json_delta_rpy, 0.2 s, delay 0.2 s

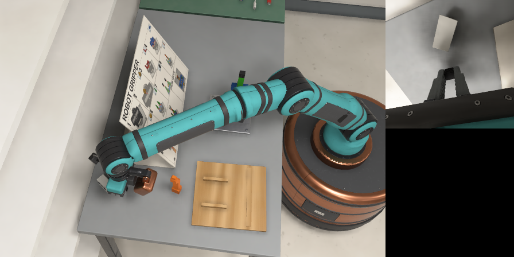R 1023 95 855, 0 0 -100, -54 -84 0, 18. Camera 1012 660 2082, -18 -49 -85, -95 32 2

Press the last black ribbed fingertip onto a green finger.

{"arm": {"position": {"x": -19.7, "y": 9.5, "z": 45.1}, "rotation": {"roll": 0.0, "pitch": 0.0, "yaw": -8.1}, "grip": 0.00}}
